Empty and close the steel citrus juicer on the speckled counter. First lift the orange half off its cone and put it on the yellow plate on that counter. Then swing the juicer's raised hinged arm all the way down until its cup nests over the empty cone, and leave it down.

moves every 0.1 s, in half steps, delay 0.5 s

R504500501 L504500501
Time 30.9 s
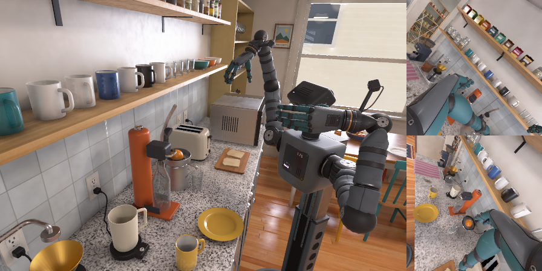C523 R546548535500600500411500455096t515488623i521606624m504606625r487607622l472604602e592558561 L573549428442507581581507558096t515512623i521394624m504394625r487393622l472396602e610609377

hold
Ri501500500r500489501l500498501
Ri502500500m501500500r500458494l502476507
Rm502500500r502436467l506446496
Rm502500500r503448447l507439468
Ri501500500r502476456l504462454
Rl502488463
Rl500500483
Ri500498501r500501495l501500494
R503512505502496502500t500505501i500492501m500495500
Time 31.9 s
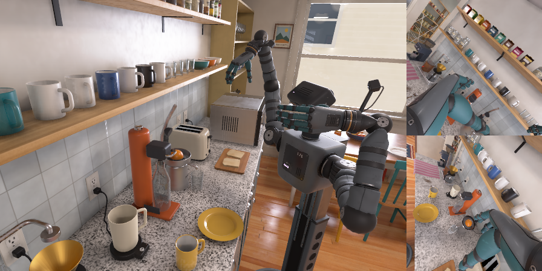C523 R546548535500600500411500455096t515488623i523605624m505606625r488551603l476564606e592558561 L573549428442507581582507558096t515512623i521394624m504394625r487393622l472396602e610609377

R505530507503492505500
R506554513505486507500t500504501m500495500
R508580517507478509500t500505501m500495500 L502498502
R502594516509472511500t500506501i500499500m500498500
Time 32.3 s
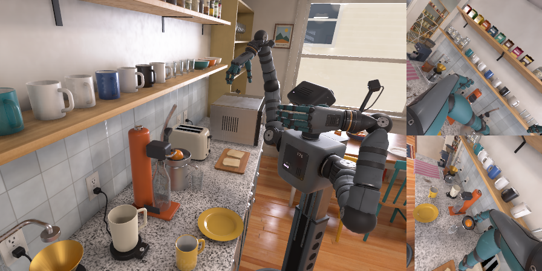C523 R546548535500600500411500455096t515488623i524605624m506606625r490539570l478539561e592558561 L573549428442507581582507558096t515512623i521394624m504394625r487393622l472396602e610609377

R494600511510470512500t500514502i500494501m500495500r500500497l500501498e475590563
R483600504512470512500t500502500i500498500m500498500r500500499l500501500e475588549
R474596496512468514500t500507501i500496501m500494500r500500498l500500499e464586537
R465590491510468514500t500494499i500504500m500501500r500500501l500500501e462582527
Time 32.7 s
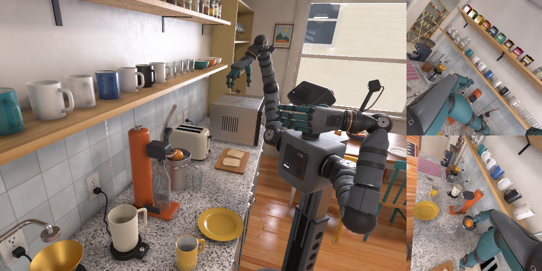C523 R546558537496600503415498447091t515493624i524597625m506601625r490540566l479539559e593568573 L573549428442507581582507558096t515512623i521394624m504394625r487393622l472396602e610609377

R455586488510468514500t500495499r500500501e465574517
R445580486512468514500l500500501e460568509 L504500501
R438574481512470514500i500501499r500500501e465554503
R432568478512470514500e482528499
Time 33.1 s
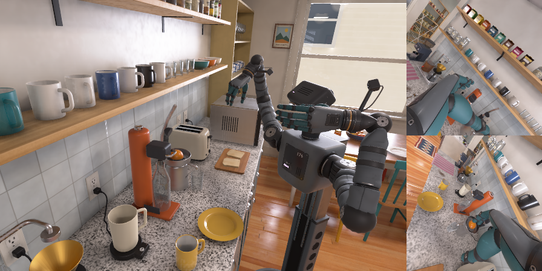C523 R543580539485598509430496429078t515501626i524594626m506597625r490540565l479540558e586588585 L573549428442507581582507558096t515512623i521394624m504394625r487393622l472396602e610609377

R428564478510472512500
R422558479507478509500
R416552478505488507500
R412548478
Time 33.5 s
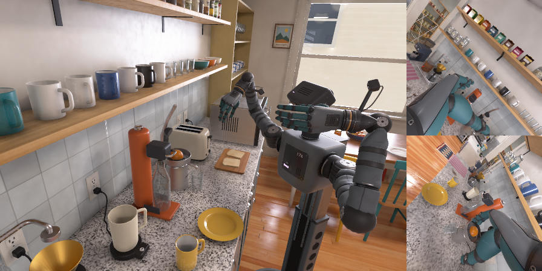C523 R530599536472595512450496413085t515497625i524597626m506597625r490540566l478539559e578603587 L573549428442507581582507558096t515512623i521394624m504394625r487393622l472396602e610609377

R410544477500500502500
R412538480
R416534482
R431526486
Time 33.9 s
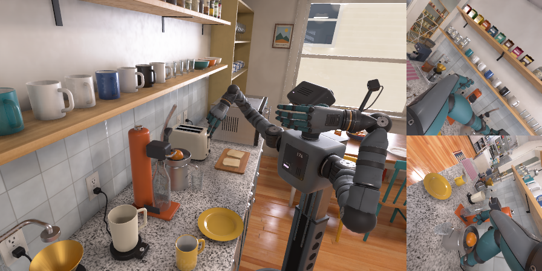C523 R513613531462592513468500405086t515496625i524597625m506597625r490540566l478539559e572606585 L573549428442507581581507558096t515512623i521394624m504394625r487393622l472396602e610608377

R453516491
R476508497500502500500
R494502501
hold
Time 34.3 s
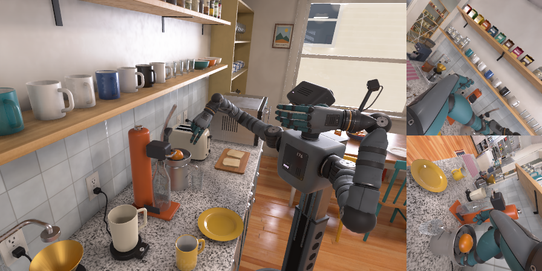C523 R492622526461591512469500405086t515496625i524597625m506597625r490540566l478539559e557612578 L572549428442507581581507558096t515512623i521394624m504394625r487393622l472396602e610608377

hold
hold
hold
hold
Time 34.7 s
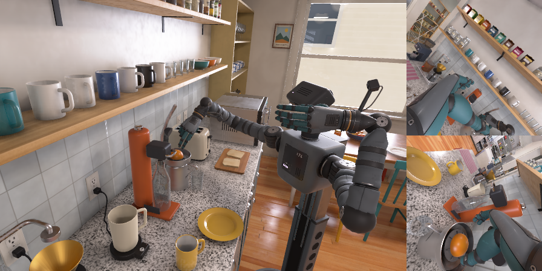C523 R483625524461591513469500405086t515496625i524597625m506597625r490540566l478539559e551614574 L572549428442507581581507558096t515512623i521394624m504394625r487393622l472396602e610608377

R506498499
hold
hold
R502502500
R495512503
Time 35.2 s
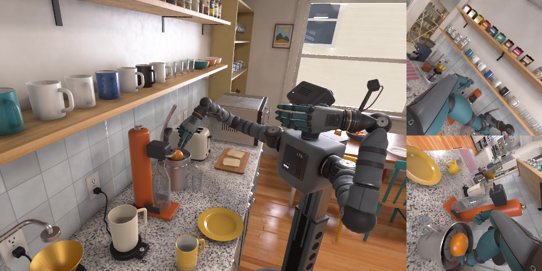C523 R483625524461591513469500405086t515496625i524597625m506597625r490540566l478539559e551614574 L572549428442507581581507558096t515512623i521394624m504394625r487393622l472396602e610608377

R487524506
R477538509
R470548510
R472548510
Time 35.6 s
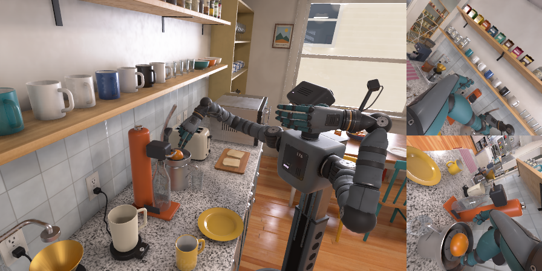C523 R483625524461591513469500405086t515496625i524597625m506597625r490540566l478539559e552614574 L573549428442507581581507558096t515512623i521394624m504394625r487393622l472396602e610608377

R479542509
R485534506
R487528504
R492524503
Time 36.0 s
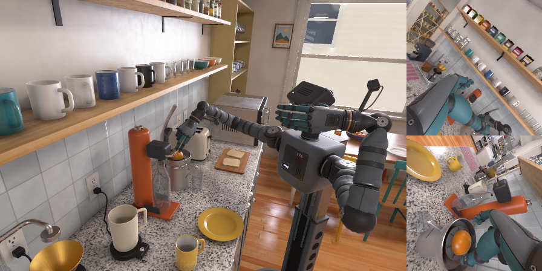C523 R477634526462591513469500405086t515496625i524597625m506597625r490540566l478539559e552616574 L573549428442507581581507558096t515512623i521394624m504394625r487393622l472396602e610608377

R496518501
R500510502
R502502500
hold
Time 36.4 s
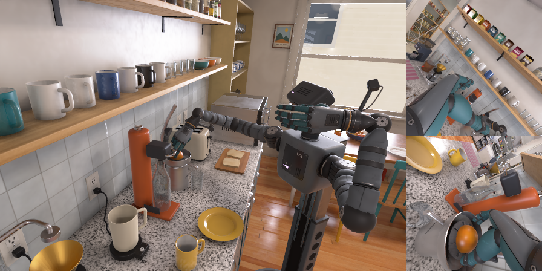C523 R473642528461591513469500405086t515496625i524597625m506597625r490540566l478539559e551617574 L572549428442507581581507558096t515512623i521394624m504394625r487393622l472396602e610608377

Rt500502500i500496500m500497500
Rt500504500i500494500m500495500
Rt500504500i500494500
Rt500504500i500494500m500495500
